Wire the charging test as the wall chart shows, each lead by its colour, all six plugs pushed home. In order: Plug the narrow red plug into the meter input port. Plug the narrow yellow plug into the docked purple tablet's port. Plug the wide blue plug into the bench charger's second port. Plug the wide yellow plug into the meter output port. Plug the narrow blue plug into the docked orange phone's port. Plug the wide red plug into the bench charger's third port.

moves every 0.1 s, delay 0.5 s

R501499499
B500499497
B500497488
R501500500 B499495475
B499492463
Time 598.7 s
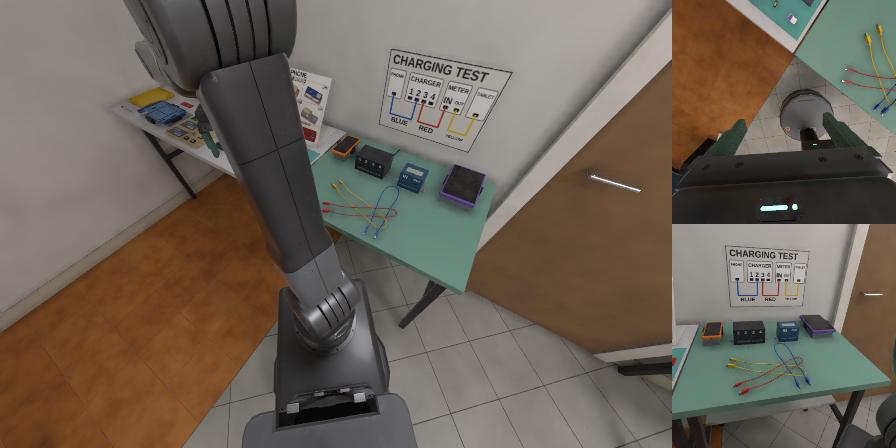C553 R431599385500600500599500513110e475510309

B499489453
B499487444
B498486436
B498484431
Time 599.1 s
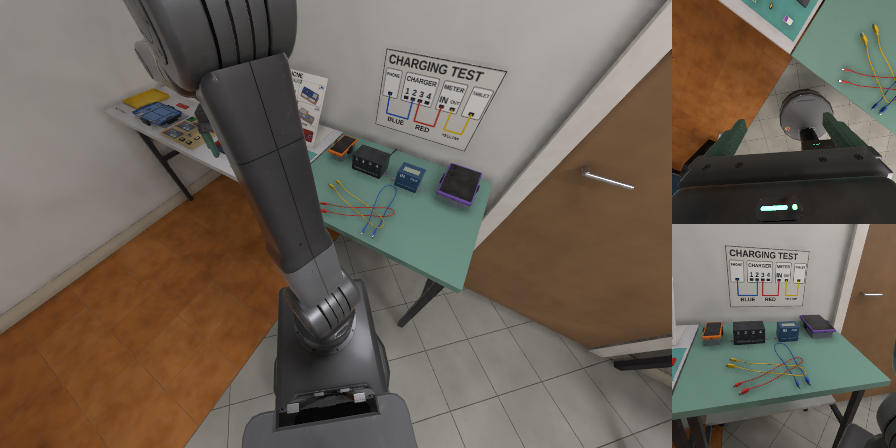C553 R431599385500600500599500513110e476510309

B498483427
B498483424
B497483424
B497484427
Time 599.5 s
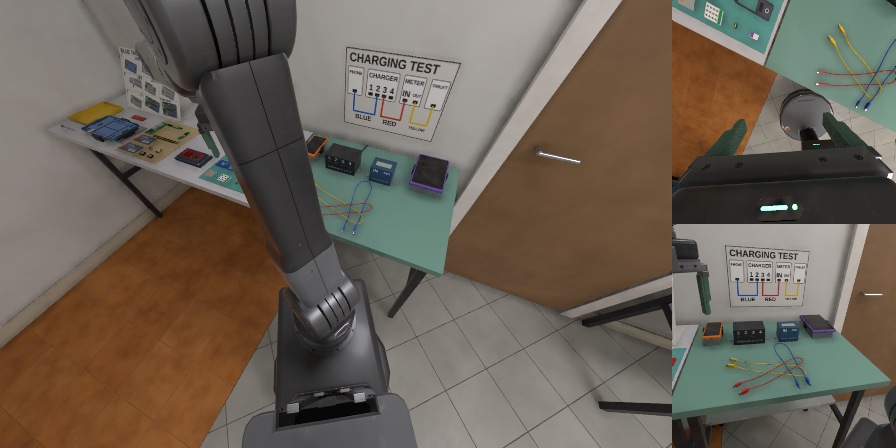C553 R431599385500600500599500513110e474510308

B498485432
B499486438
B499488446
B499490455
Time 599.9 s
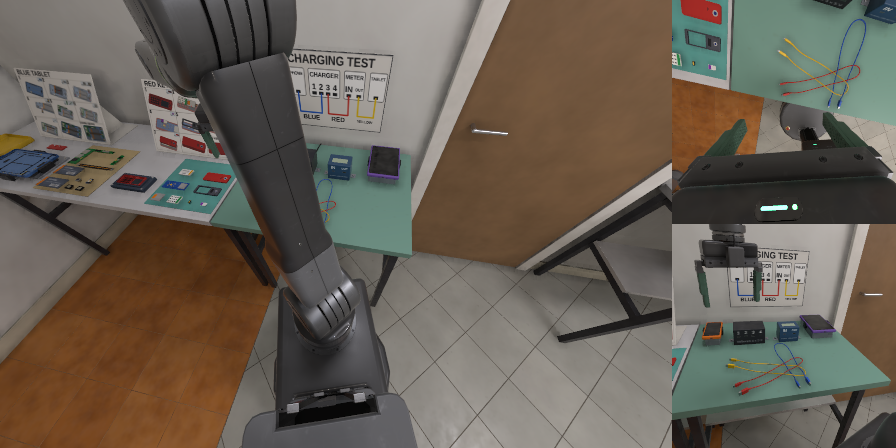C553 R431599385500600500599500513110e474510308

B499492466
B499495478
B499498490
hold
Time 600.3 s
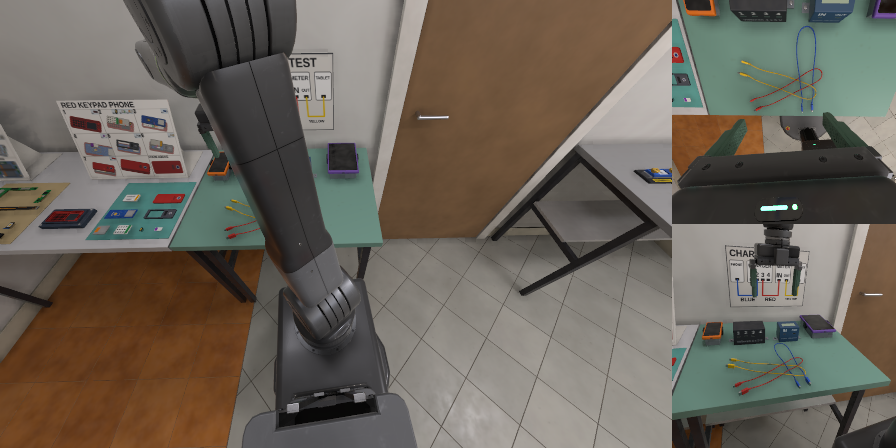C553 R431599385500600500599500513110e474510308

hold
hold
hold
R501501499
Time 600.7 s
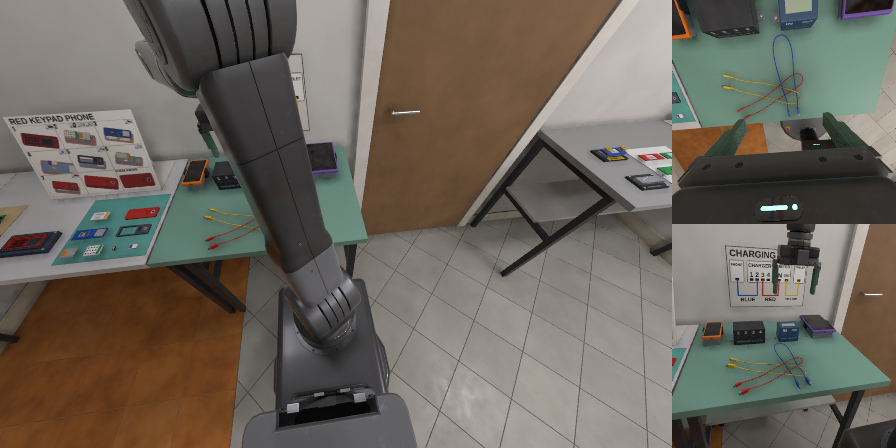C553 R431599385500600500599500513110e475510309

R501505499e500506500
R501512500e500513500
R501519500e500519500
R500524500e499521501
R500525499e499521501
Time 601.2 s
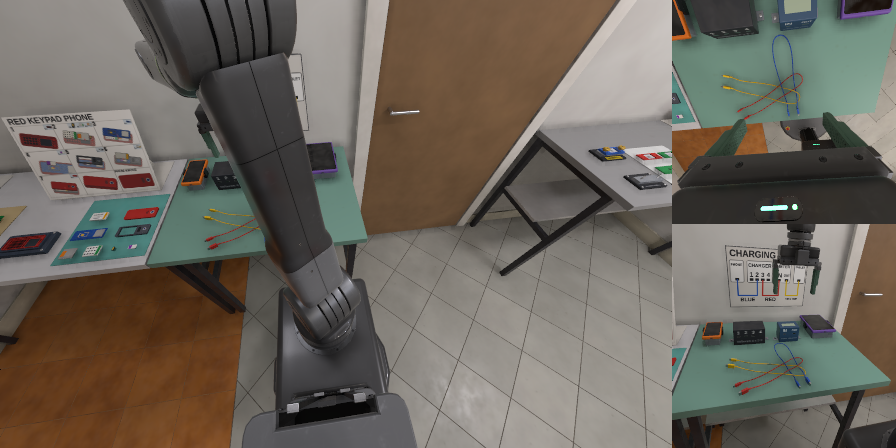C553 R431599385500600500599500513110e475510309

R501521499e500520500
R501518500e500520500
R501519500e500520500
R501519499e500520500
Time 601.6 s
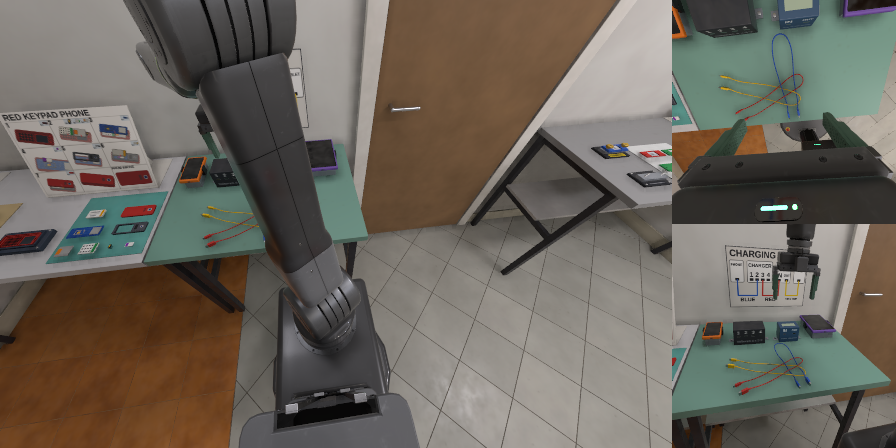C553 R431600385500600500599500513110e475511309

R501520499e500520500
R500519500e500520500
R500518500e500520500
R501514499e501520498
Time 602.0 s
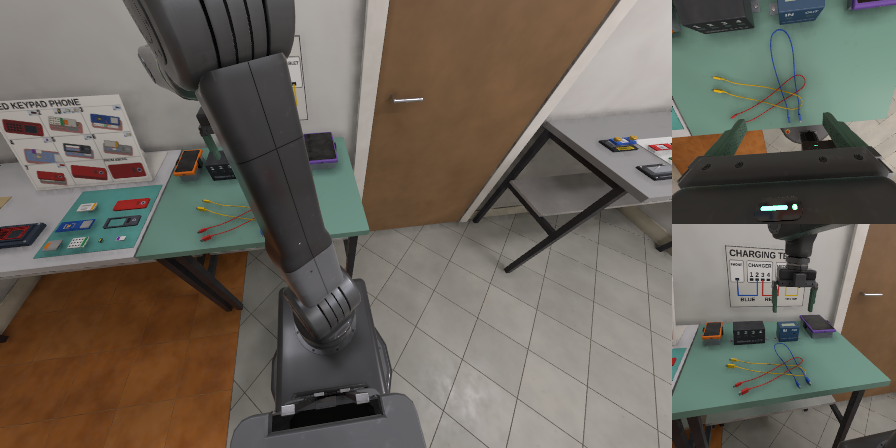C553 R431601385500600500599500513110e475511309

R501507499e502513498
hold
hold
hold
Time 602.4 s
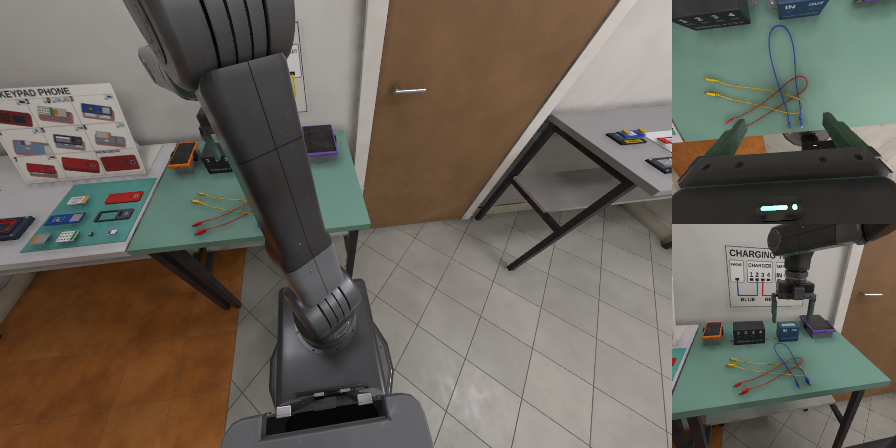C553 R431601385500600500599500513110e475511309

hold
R500500499500499500500
R498501496500496500500
R496501492500491500460
